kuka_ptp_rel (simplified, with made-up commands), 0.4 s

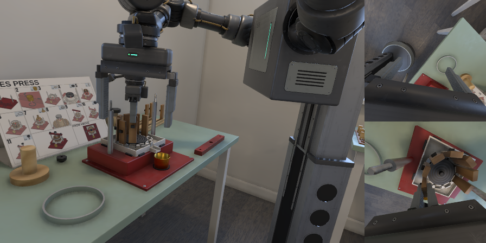R joints 102 -2 -119 87 -61 13 -8, 520 -21 938, 0 0 -100, 12 -99 0, 11. L joints 128 52 -128 124 -72 15 -120, 430 371 1056, 0 0 -100, 99 -11 0, 110. Torso joints 776. Base. Camera 339 797 1174, 1 -96 -27, -100 -4 9

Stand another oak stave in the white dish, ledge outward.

R: PTP_REL {A1 -1.17, A2 -0.25, A3 -0.56, A4 -0.74, A5 0.48, A6 -0.78, A7 -0.38}
R: GRIP(0.0)
